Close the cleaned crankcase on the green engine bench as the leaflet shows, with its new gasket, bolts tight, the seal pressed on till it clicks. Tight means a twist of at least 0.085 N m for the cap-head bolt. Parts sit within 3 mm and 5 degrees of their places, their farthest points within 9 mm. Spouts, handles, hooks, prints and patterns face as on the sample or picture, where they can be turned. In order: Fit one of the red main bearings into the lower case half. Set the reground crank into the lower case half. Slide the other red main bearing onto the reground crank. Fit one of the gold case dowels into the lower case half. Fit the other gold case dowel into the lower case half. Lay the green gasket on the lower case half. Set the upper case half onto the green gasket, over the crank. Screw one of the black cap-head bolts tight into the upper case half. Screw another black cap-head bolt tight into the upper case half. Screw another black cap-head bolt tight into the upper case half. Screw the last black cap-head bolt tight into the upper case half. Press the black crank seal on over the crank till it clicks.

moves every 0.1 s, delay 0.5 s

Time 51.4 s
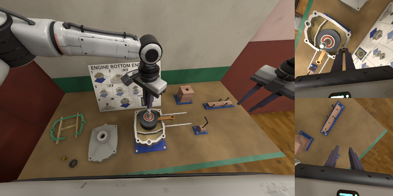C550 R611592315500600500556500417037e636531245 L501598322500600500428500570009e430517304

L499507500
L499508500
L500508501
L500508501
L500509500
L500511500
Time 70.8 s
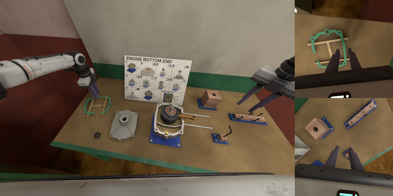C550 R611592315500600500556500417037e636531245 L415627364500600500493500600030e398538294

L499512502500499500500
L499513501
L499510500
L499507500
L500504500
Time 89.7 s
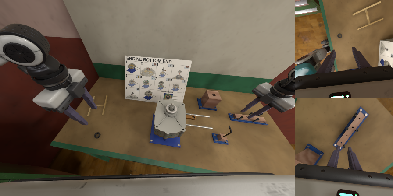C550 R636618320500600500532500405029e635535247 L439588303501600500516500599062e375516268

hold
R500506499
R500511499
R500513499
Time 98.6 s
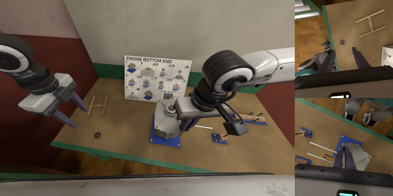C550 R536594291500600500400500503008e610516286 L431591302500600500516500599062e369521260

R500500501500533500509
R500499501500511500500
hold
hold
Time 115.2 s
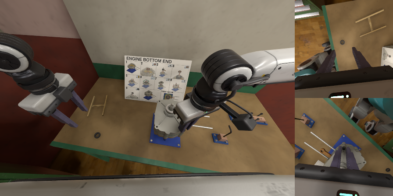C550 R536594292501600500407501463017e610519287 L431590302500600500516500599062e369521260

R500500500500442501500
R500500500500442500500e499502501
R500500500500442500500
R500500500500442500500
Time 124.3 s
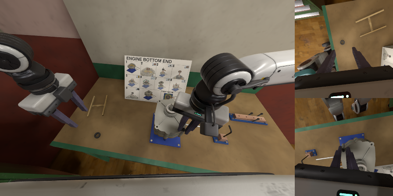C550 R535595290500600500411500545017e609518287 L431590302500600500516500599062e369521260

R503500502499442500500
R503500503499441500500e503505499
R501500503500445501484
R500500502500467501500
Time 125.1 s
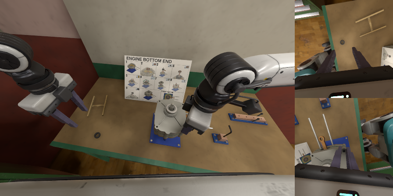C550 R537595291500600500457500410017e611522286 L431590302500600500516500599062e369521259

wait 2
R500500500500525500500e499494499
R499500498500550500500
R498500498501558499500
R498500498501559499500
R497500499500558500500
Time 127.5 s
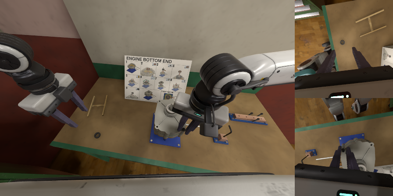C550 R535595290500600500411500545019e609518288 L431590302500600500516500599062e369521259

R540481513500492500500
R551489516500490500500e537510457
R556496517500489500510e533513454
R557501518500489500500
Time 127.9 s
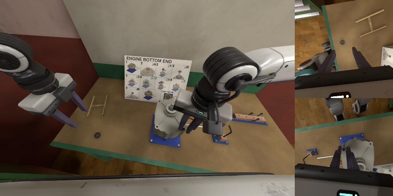C550 R536591290500600500411500545019e609517287 L431590302500600500516500599062e369521259

R557506518500489499500
R557509518500489499500
R557510518500489499500
R557512518500489499500
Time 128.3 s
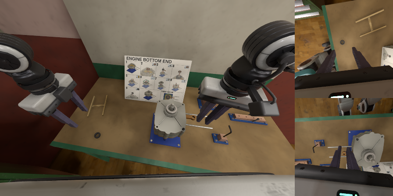C550 R555584296500600500406500533019e623519272 L431591302500600500516500599062e369521259

R557514519500489499500
R557515519501489499500
R556516519501490499500
R556517518501490499500
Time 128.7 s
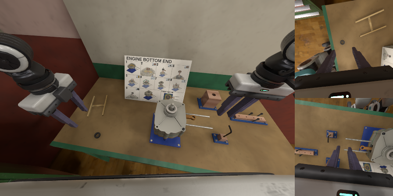C550 R580587304499600500401499517029e633527253 L431590302500600500516500599062e369521259

R555519518501489499500
R555521518501489499500
R554523519500490499500
R553525519500490498500e496497518 Le500500500
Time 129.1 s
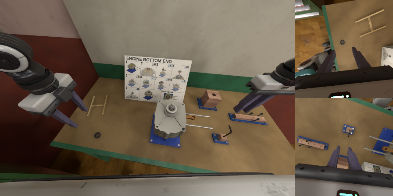C550 R606593311499600500400499501029e636531244 L431590302500600500516500599062e369521259

R549528518501490498500
R544528516502491499500
R533528511501494499500
R518523508501497498500
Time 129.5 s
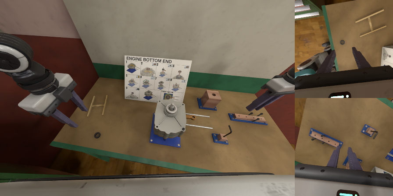C550 R627600317499600500401499486029e636533243 L431590302500600500516500599062e369521259

R507515505501498498500
hold
R501501501
hold
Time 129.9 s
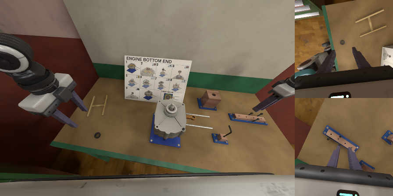C550 R651613324499600500404499471029e634533252 L431591302500600500516500599062e369521259

hold
R499506500500500500492
R498511500
R498513500
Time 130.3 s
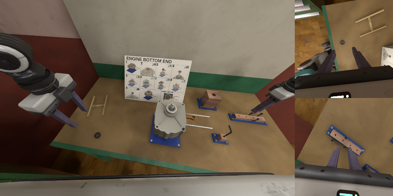C550 R654618326500600500405500469029e633534256 L431591302500600500516500599062e369521260

R499512500
R500509500
R499505500
hold
hold
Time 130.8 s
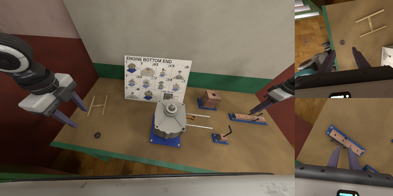C550 R654621326500600500405500469025e632535256 L431591302500600500516500599062e369521260

R500500501500500500480
hold
R500501500
hold
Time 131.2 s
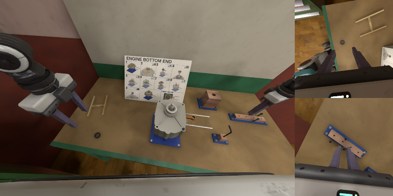C550 R654625326500600500405500469021e632536257 L431591302500600500516500599062e369521260

hold
hold
hold
hold
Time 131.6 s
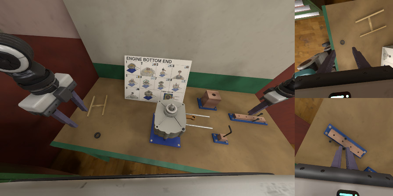C550 R653625326500600500405500469015e632536257 L431591302500600500516500599062e369521259

R500492500
R499483500
R494474500500496500500
R487469500500489500500
R471467500500478501500
R456468500499468501500
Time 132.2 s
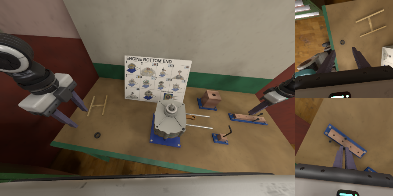C550 R653625326500600500405500469009e632536257 L431591302500600500516500599062e369521259

R449469500499462500500
R446472500499460500500
R444474500499459501500e497490506
R443476500499458501500
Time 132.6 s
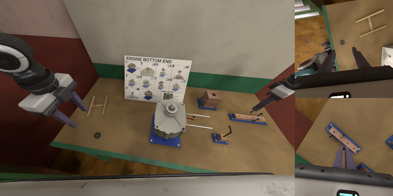C550 R649613326500600501410501457009e633534254 L431591302500600500516500599062e369521260

R442477500499457501500
R442479500499457501500
R442480500499458501500
R442480500500458501500
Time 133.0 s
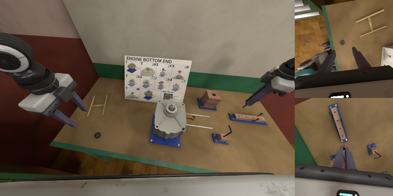C550 R626599326501600500448501414009e634531251 L431591302500600500516500599062e369521260

R441481500500457501500e485485526
R441482500499456501500
R442483500499456501500
R442484500500457501500
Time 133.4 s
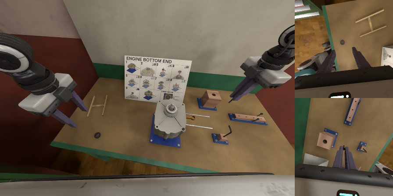C550 R600589327501600500512500401009e632527258 L431591302500600500516500599062e369521260

R441485501500457501500
R440486501500456501500
R440488500500455501500e462488531
R440490500500455500500e458488529
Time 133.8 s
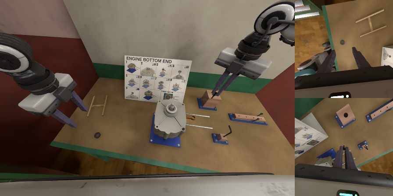C550 R574581327501600500572500430008e625521270 L431591302500600500516500599062e369521260

R440493501500456500500e456493527
R443497500500458501500e456498524
R454505500500465501500e464503518
R468513500500475501500e476507512
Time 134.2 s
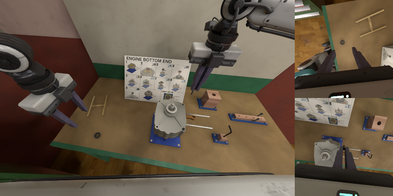C550 R547574327500600500600500491008e611517285 L431591302500600500516500599062e369521260

R484517500500487501500
R496517501
R500511500
hold
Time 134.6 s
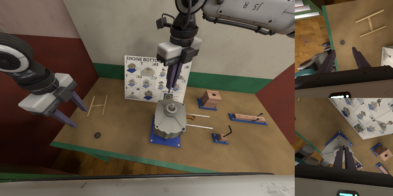C550 R522572328501600500584500554008e592513297 L431591302500600500516500599062e369521260

hold
R501503499
R501507498
R500511498
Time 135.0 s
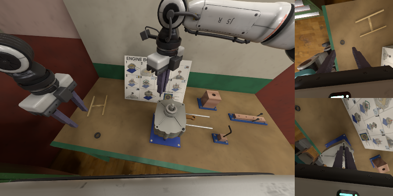C550 R515579328500600499573500568008e585517301 L431591302500600500516500599062e369521260

R500513499
R500512500
R500511500
R500509500
R500507500
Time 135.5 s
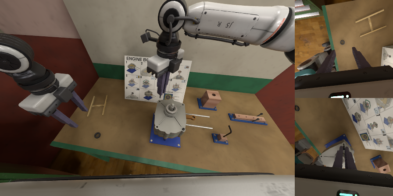C550 R515581327500600500574500568008e585518301 L431591302500600500516500599062e369521260

hold
hold
hold
hold
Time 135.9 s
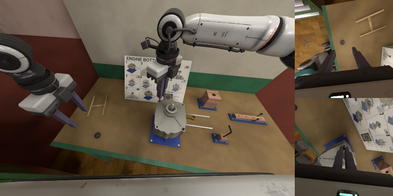C550 R515586327500600500574500568008e585520302 L431591302500600500516500599062e369521260

R501507501500491500500
R501514501500482500500
R500516500500480500500
R500514500500485500500
R500509499500513500500
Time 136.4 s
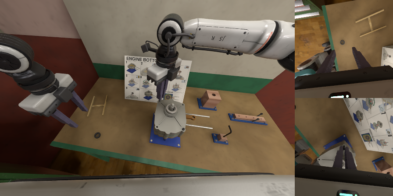C550 R515588327500600500574500568008e586521302 L431591302500600500516500599062e369521260

R499503500501543500500e501496499
R499501500501556500500
R499502500500559500500
R499502500500559500500
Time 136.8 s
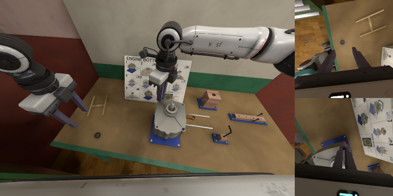C550 R516592327500600500561500579008e586524302 L431591302500600500516500599062e369521259

R499502501500559500500
R499502501500560500500e497493500
R499502501501560499500
R500502501501559499500
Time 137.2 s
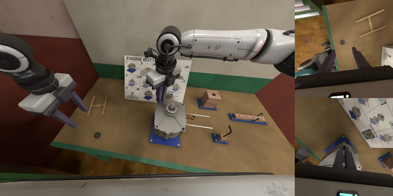C550 R515594327500600500589500546008e586524302 L431590302500600500516500599062e369521260

R500502502500559500500
R500502502500559500500
R500502502500559500500e498492499
R501502502500560500500
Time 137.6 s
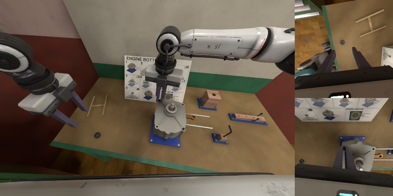C550 R515594327500600500591500459008e585522302 L431590302500600500516500599062e369521260

R501502502501560499500
R501502502501559499500
R501502501500559499500
R502502501500560500500
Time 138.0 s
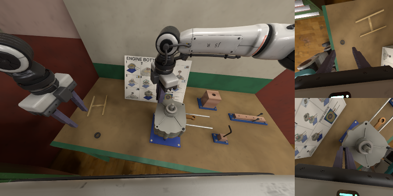C550 R515594327500600500525500403008e585520302 L431591302500600500516500599062e369521260

R502502501501559500500
R502502501500559499500e499491498
R502502500500560499500
R502502500500560499500
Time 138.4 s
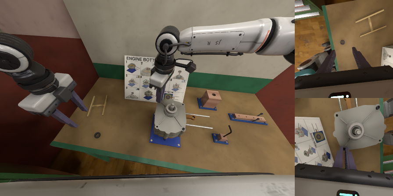C550 R515594328500600500440500420008e584517302 L431590302500600500516500599062e369521260

R502502500500559499500
R501502500500559499500
R501502500500559499500e496490498
R501502499500559499500
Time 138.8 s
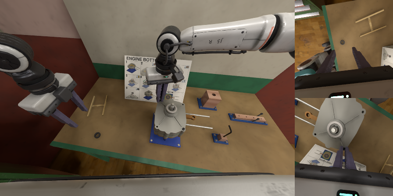C550 R515594328499600500401499486008e584514301 L431590302500600500516500599062e369521260

R501502499500555499510
R501501500500535499508
R500500500
hold
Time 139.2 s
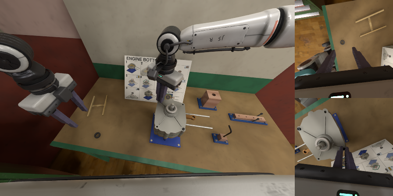C550 R515594328500600500435500576008e583511300 L431590302500600500516500599062e369521260

R500500500500501500500
hold
hold
hold
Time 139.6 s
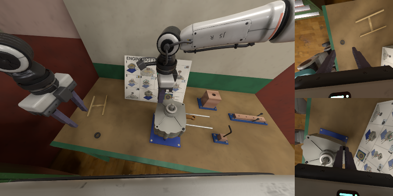C550 R516594327500600500500500600008e582507299 L431591302500600500516500599062e369521260

hold
R500498501500475500500
R499497501500450500500
R499499501500443500500e502507502
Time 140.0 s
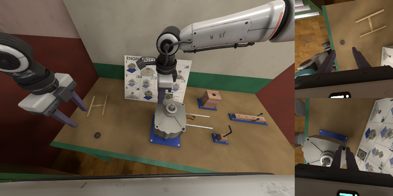C550 R515594327500600500505500600016e582507299 L431590302500600500516500599062e369521259

R499500500499443500500
R499500500499442501500
R500501500500442501500
R500500500500442500500
R500500499500442500500e501505501
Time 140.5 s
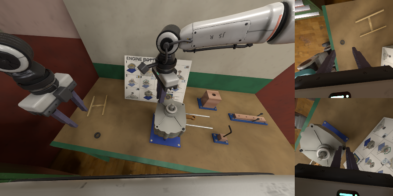C550 R515594328500600500468500595016e582509300 L431590302500600500516500599062e369521260

R500500500500443501500
R500500500500443501500
R500500500500442500500
R500500500500442500500
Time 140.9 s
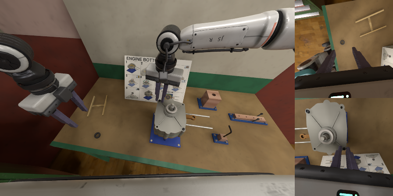C550 R515594328500600500403500525016e584513301 L431591302500600500516500599062e369521259

R500501500499443500500e500504501
R500500500500443500500
R500500500500442500500
R500500500500442500500
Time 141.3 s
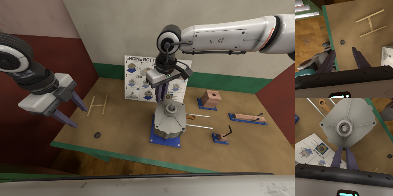C550 R515594328500600500420500441016e585516301 L431590302500600500516500599062e369521259

R500500500499442500500
R500500500499442500500
R499500500500443501500e501503500
R500500500500443500500
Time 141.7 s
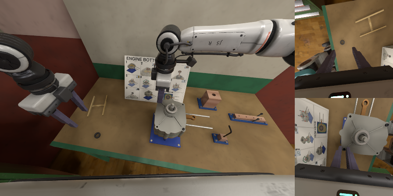C550 R515594328500600500495500400016e585518302 L431591302500600500516500599062e369521259

R501500500500442500500
R500500500499442500500
R500500500500442500500
R500500500500442500500e501502500
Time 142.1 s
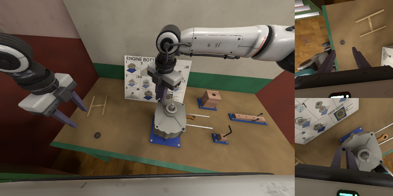C550 R515594328500600500567500426016e585522302 L431591302500600500516500599062e369521259

R500501500500443500500
R500501500500447500500
R500501500500467500500
R500501500500489500500
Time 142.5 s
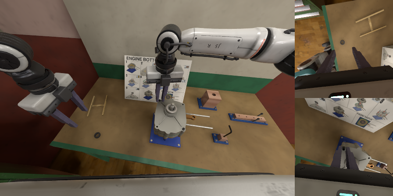C550 R515593328500600500599500516016e586523302 L431590302500600500516500599062e369521259

R500500500
R500500500500500500500
hold
R500500500500500500484
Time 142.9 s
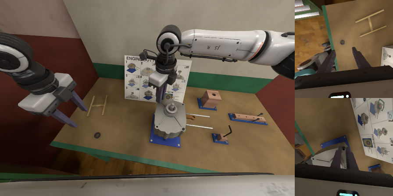C550 R515594328500600500561500579016e586525302 L431590302500600500516500599062e369521259

hold
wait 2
R500500501500504500500
R500500501500525500500
R500500501500547500500e498494500
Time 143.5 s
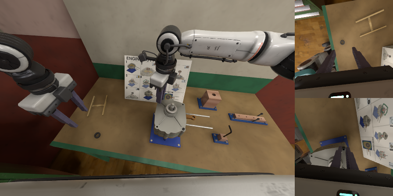C550 R515594328500600500553500585014e586525302 L431590302500600500516500599062e369521259

R500500501500556500500
R500500501501558499500
R500500501501558499500
R500500501500558500500
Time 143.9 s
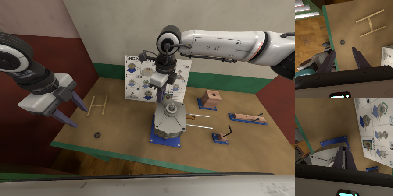C550 R515594327500600500559500580009e586526303 L431590302500600500516500599062e369521260

R501500501500558500500e500494499
R501500501501558499500
R501500501501558499500
R501500501500557499500
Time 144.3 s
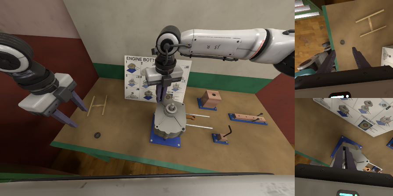C550 R515594327500600500600500509009e585524302 L431591302500600500516500599062e369521260

R501500501500557500500
R501500501501558499500e499492499
R501500501500558499500
R501500501500558499500
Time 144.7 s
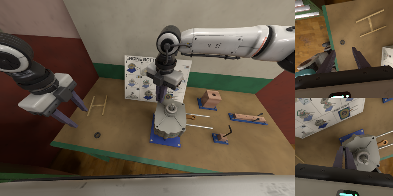C550 R515594327500600500569500428009e586522302 L431590302500600500516500599062e369521260

R501500501501558499500
R501500501501558499500e499491498
R501500501501558499500
R501500501501557499500
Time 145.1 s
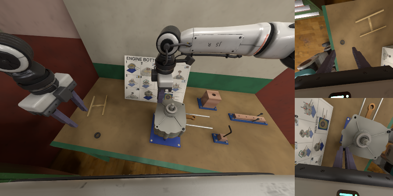C550 R515594327500600500488500401009e585520302 L431591302500600500516500599062e369522260

R501500501501557499500
R501500501500558499500e498490498
R501500501500558499500
R501500501501558499500
